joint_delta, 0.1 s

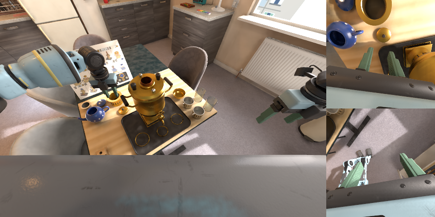R joints 127 85 -98 131 -82 97 -134, 330 -382 1053, 0 -1 -100, 0 -100 1, 88. L joints 105 43 -95 85 88 -83 49, 549 276 940, 0 0 -100, 12 -99 0, 36. Torso joints 468. Base. Head 0 54. Camera 145 1 1377, 58 0 -81, 0 -100 0

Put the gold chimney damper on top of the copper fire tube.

R500501500499500500498500 L500500500502499500502500 B497512478
